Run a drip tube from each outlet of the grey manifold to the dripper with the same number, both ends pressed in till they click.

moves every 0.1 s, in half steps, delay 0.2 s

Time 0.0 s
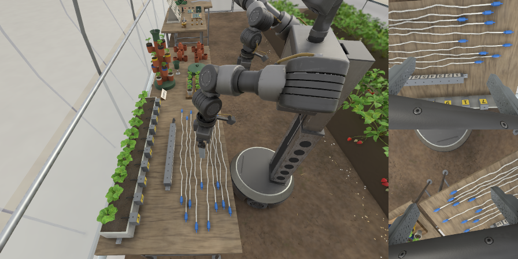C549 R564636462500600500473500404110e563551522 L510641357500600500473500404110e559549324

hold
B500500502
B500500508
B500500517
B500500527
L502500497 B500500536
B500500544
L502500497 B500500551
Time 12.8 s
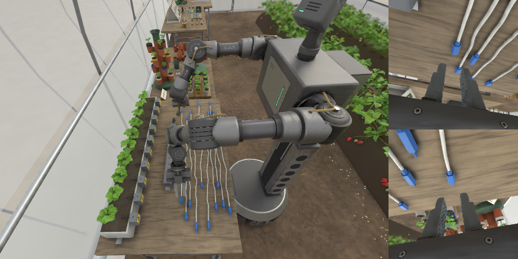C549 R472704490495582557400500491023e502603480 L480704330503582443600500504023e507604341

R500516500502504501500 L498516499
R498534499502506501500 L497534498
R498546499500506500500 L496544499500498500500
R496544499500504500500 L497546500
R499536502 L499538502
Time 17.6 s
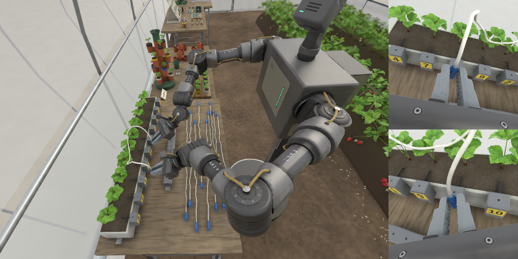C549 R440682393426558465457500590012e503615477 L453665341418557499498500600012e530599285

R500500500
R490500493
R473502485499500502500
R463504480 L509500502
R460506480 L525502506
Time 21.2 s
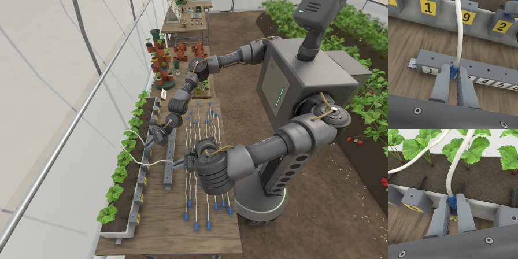C549 R431689388426558465457500590012e504621467 L470697365418557499499500600012e514613312

hold
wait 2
R500500500500500500511 L482506501
L462508501e494490511
L452508502e497498500
L458506499e505508494
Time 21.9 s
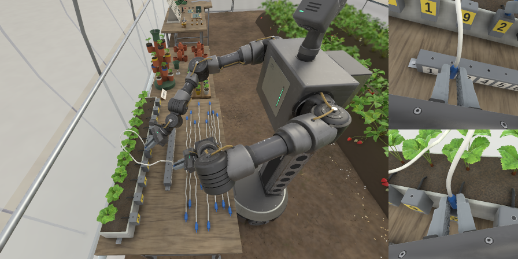C549 R431689388426558465457500590012e504621467 L468698365418557499498500600012e514611314

L471506499e503510490
L486508499e503512492
L496512499e505516494
L500514500e503514492
L502520501500500497500e505520494
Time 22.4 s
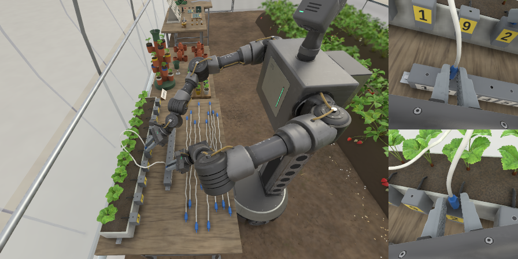C549 R431689388426558465457500590023e504621467 L460700365418557499499500600012e515614312

L500524500501500496500e505520496
L501532498500500493500e503520500
L501538498500502493500e502518504
L501542498500502490500e502520507
L502546497500502487500e502518504
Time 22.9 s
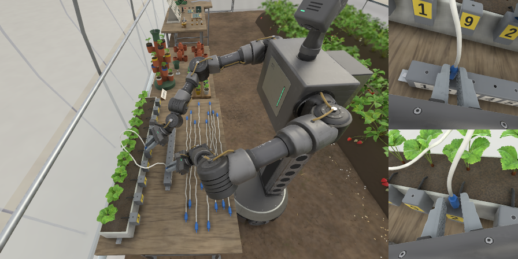C549 R431688388426557465457500590023e504621467 L460703365418558499498500600012e515618311

L502546497e501516506
L502538497
hold
hold
hold
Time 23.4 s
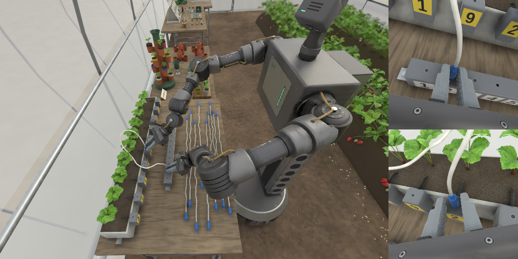C549 R432688389426557465457500590023e504621467 L460704365419558499498500600012e515619311

hold
R492506497
R490508497
R488508496500500500500
hold
R494506498
hold
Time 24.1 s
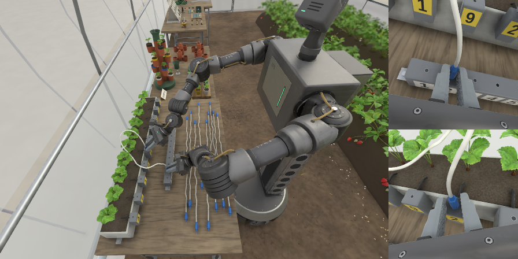C549 R431689388426557465457500590023e505622466 L460704365419558499498500600012e515619311

hold
L501522498500502493500
L501512498500502497500
L502504501498502499500
L502498501500500500500
L502498501500500500500
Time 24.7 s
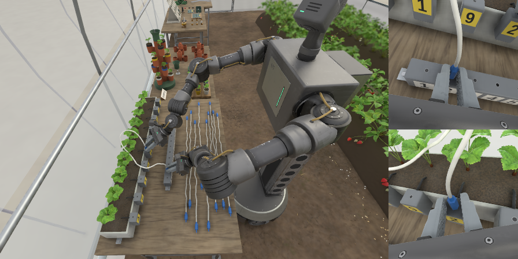C549 R430690388426557465457500590023e505622466 L460704365418558499499500600012e515618311

hold
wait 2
L500498500500500500511
hold
hold
L502500501
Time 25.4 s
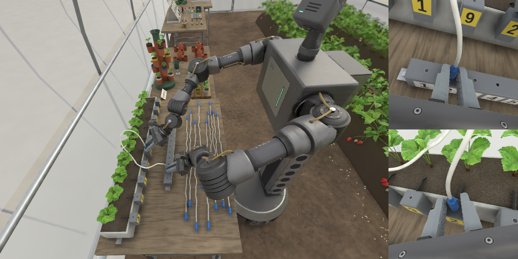C549 R430689388426557465457500590023e505621466 L460704365418558499499500600019e515618311

R502498501 L504498501
R514488508 L517488500
R531472518501498498500 L536474499498502499500
R557458534505494494500 L558458493498512489500
R579452548509486484500 L571446485499522477500
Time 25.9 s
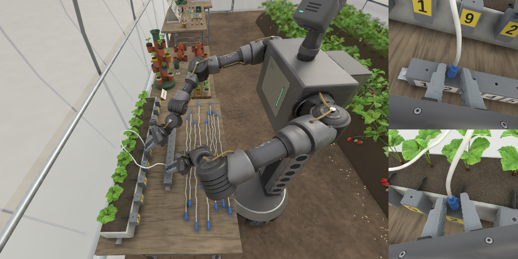C549 R432688389426558465457500590023e504619470 L462702365419558499499500600023e516617309

R586458561515476473500 L566448474497534468500e534424423
R587468571523470465500 L556454464493542460500e539408427
R576482579529466461500 L543468455489544454500e542414436
R568490583531464461500 L535476446487544453500e541424448
R560494587533464462500 L525488439483546455500e528438469
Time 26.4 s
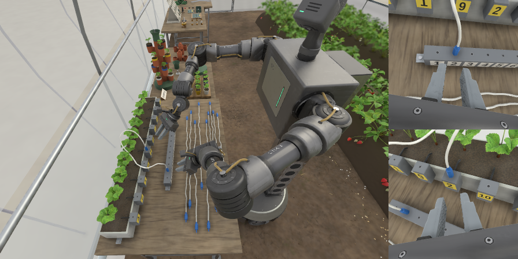C549 R452678403445575462442499581023e503603489 L478690359437576515525501597023e525600291

R556498586536466465500 L518496436479546457500e519462481
R551500585538466466500 L512500437475546459500e502478501
R551504585541466468500 L510504436473544460500e485478524
R546504586541464471500 L506504438470544463500e471470543
R540510587543464475500 L506506438467544468500e465484551
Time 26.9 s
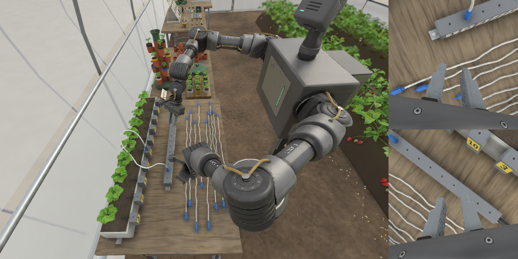C549 R466677425482595476419499559023e504590493 L483688343477596517561500579023e528590288

R536518589544466478500 L505506439464544471500e462492559
R535524591547466480500 L506508438462546474500
R529530591547466483500 L506510435459546477500
R524534592547466487500 L506512435458544479500
R523546594547464490500 L506522438456544482500
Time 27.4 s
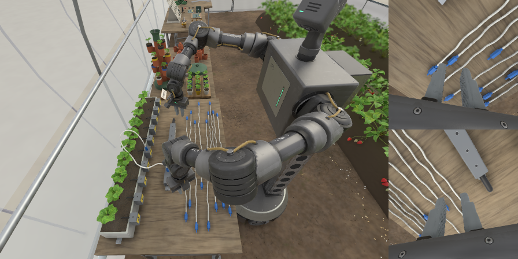C549 R476681447503599512405499531023e504585483 L485690327505599490587500549023e519587303

R521556590548464493500 L506532442455544487500
R515572573546468494500 L504550451456544492500
R510580550540474497500 L502558464461540496500e474558558
R507570525524482501500 L503556480472528497500e483566540
R503548510 L502542491484514498500e491554523
